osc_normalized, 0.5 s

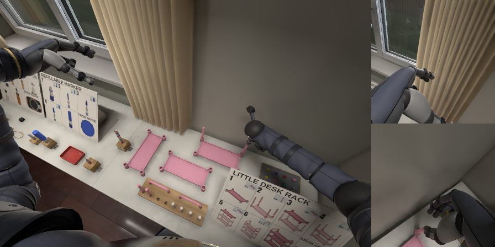R 573 -233 149, 18 19 -97, 24 -96 -15, 24, tips 14 27 125, 24 66 126, 7 66 125, -10 40 66, -22 39 60. L 462 339 579, 39 -66 -64, -90 -42 -11, 96, tips 15 10 124, 24 -101 125, 6 -104 125, -10 -40 68, -21 -39 61. Base. Camera 120 14 847, 59 10 -80, 18 -98 0

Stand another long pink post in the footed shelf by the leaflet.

[-0.062, 0.186, 0.426, 0.046, -0.085, 0.222, 0.50, 0.011, 0.001, -0.004, 0.000, 0.000, 0.000, 0.000, 0.000, 0.000, 0.000, 0.000, 0.000, 0.000, 0.000, 0.000, -0.210, -0.075, -0.526, 0.072, 0.050, -0.154, -0.05, 0.001, -0.124, 0.002, -0.003, 0.110, 0.002, 0.000, 0.118, 0.000, 0.000, 0.000, 0.000, 0.000, 0.000, 0.000, 0.000, 0.000, 0.000]
